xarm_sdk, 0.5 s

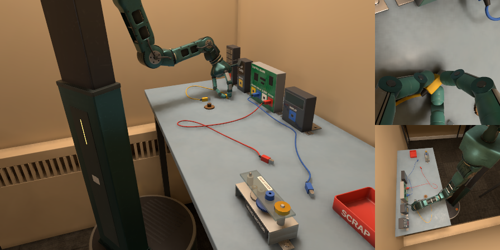R 420 -225 20, -25 -47 -85, -96 3 27, 11, tips 0 -14 152, 11 6 152, -13 7 153. Base. Camera -589 -867 461, 67 60 -44, 64 -77 -6
arm.set_servo_cartesian([420.5, -225.2, 19.9, 162.6, -27.4, -83.7])
arm.set_gripper_position(65)
arm.move_thumb(0.0, -14.1, 152.3)
arm.move_index(11.2, 6.5, 151.8)
arm.move_middle(-12.8, 7.4, 152.5)
base.move(0.0, 0.0, 0.0)

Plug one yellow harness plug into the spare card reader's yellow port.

arm.set_servo_cartesian([420.2, -224.8, 47.2, 162.7, -27.3, -83.7])
arm.set_gripper_position(0)
arm.move_thumb(0.0, -3.2, 147.5)
arm.move_index(3.2, 1.5, 147.8)
arm.move_middle(1.5, -1.8, 144.9)
base.move(0.1, 0.0, 0.0)
